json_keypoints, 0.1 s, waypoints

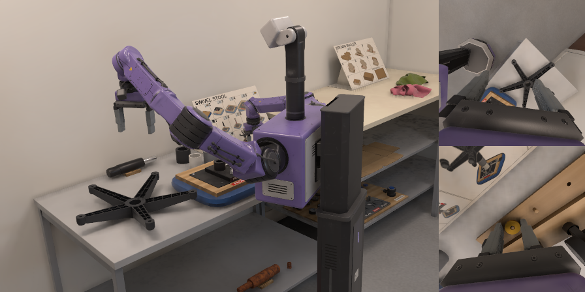R 514 -615 730, 0 0 -100, -75 -66 0, 38. L 440 345 1134, 0 0 -100, 98 17 0, 94. Base. Camera -543 1492 1600, 48 -81 -34, -87 -49 -6
{"right": {"points": [514.4, -615.4, 849.8, 536.0, -596.1, 729.9, 492.7, -634.0, 729.8]}, "left": {"points": [439.3, 344.6, 1253.6, 495.8, 354.6, 1133.8, 383.5, 334.9, 1133.4]}, "base": [0.0, 0.0, 0.000]}

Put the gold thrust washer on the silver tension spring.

{"right": {"points": [515.2, -615.2, 847.9, 532.3, -599.8, 727.7, 496.4, -631.2, 728.0]}, "left": {"points": [440.0, 343.5, 1253.7, 496.5, 353.6, 1133.9, 384.2, 334.0, 1133.5]}, "base": [-0.1, 0.0, 0.001]}
